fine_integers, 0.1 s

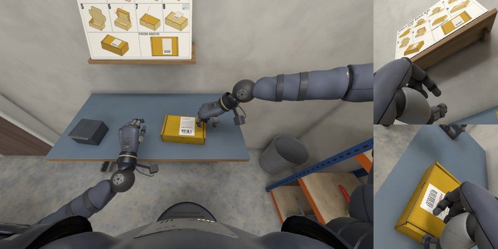R 471 -87 981, 6 -3 -100, 12 99 -3, 21, tips 15 22 124, 15 73 126, 6 43 75, -10 40 66, -21 39 59. L 458 187 1008, 89 -8 -44, -45 -10 -89, 5, tips 15 -33 124, 16 -61 125, 6 -44 74, -10 -40 66, -22 -39 59. Base. Head 0 52. Camera 125 0 1435, 62 0 -79, 0 -100 0
47113,-8705,98120,1884,30764,-449,2119,1524,2172,12415,1487,7258,12557,644,4324,7463,-977,4005,6582,-2085,3919,5940,45788,18650,100791,-16066,15363,-10834,460,1521,-3253,12424,1584,-6053,12505,640,-4372,7437,-985,-3993,6559,-2154,-3888,5948,0,0,0,-1,9059

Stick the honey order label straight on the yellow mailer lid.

46668,-13319,98811,1870,30497,-554,2112,1529,2160,12417,1483,7211,12553,637,4340,7503,-982,4002,6576,-2093,3932,5889,45811,18649,100740,-16077,15361,-10823,428,1509,-3284,12401,1575,-6043,12504,638,-4375,7450,-988,-3984,6555,-2135,-3891,5958,20,1,0,13,9058
